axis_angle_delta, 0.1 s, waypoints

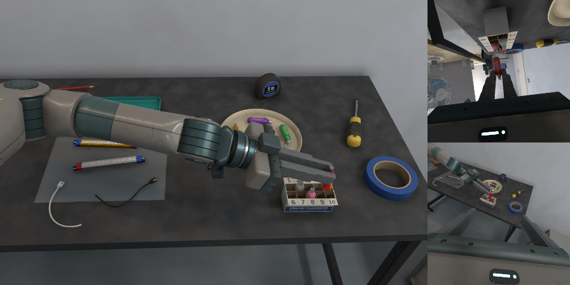R 693 -184 266, 28 79 -55, 94 -34 -1, 128. L 725 106 121, 71 -62 -34, 66 75 -1, 17. Camera 234 -95 693, 48 51 -72, 74 -67 2

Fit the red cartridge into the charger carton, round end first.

right position: 0.0 0.0 0.0
left position: 0.1 0.1 -0.6; rotation: -0.08 0.95 0.30 0.4; gripper: 1.1
